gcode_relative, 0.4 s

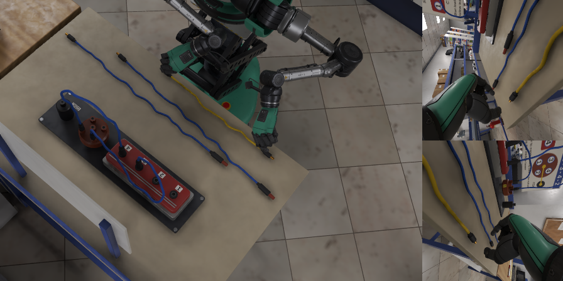R 429 40 69, -2 -65 -76, 100 -3 0, 19, tips 15 23 124, 15 71 125, 6 44 74, -10 40 66, -21 39 59. L 445 491 74, 2 65 -76, -100 3 0, 18, tips 15 -23 124, 15 -70 125, 6 -44 74, -10 -40 66, -21 -39 59. Base. Camera 1173 629 1559, -37 -18 -91, -61 78 10

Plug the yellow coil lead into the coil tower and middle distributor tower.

T1 G91 G1 X-0.5 Y2.1 Z-44.2 A0.3 B0.2 C0.0 S6.5
T1 M100 (thumb) 1.6 11.0 -2.2
T1 M100 (index) 1.4 -9.9 -2.1
T1 M100 (middle) 0.1 -0.2 -1.5
T1 M100 (ring) 0.1 -0.7 -0.5
T2 G91 G1 X1.1 Y-2.2 Z-47.2 A0.1 B0.2 C-0.8 S7.2
T2 M100 (thumb) 0.8 -9.9 -1.1
T2 M100 (index) 0.8 9.1 -1.1
T2 M100 (middle) 0.1 0.1 -1.4
T2 M100 (ring) 0.1 0.1 -0.8
T2 M100 (little) -0.7 -0.3 -1.3
